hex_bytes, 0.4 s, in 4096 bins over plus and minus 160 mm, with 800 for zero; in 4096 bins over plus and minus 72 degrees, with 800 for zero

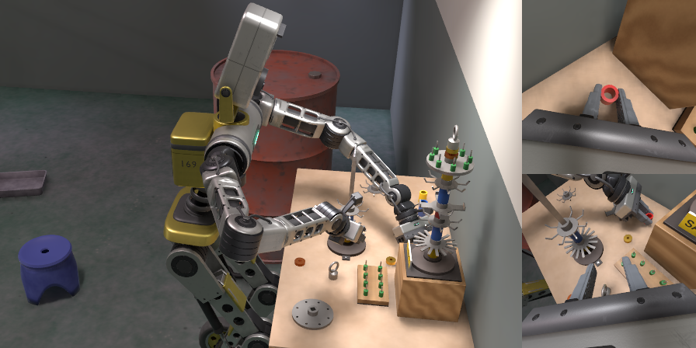R 263 1048 1420, 44 69 58, 79 1 -61, 45. L 499 1185 1482, 37 68 -63, -87 0 -50, 25. Base. Camera 1205, 0 52 86, 100 -1 0

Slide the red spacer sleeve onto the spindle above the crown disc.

80080080080080080096F8528027B4800800800FFF800800800
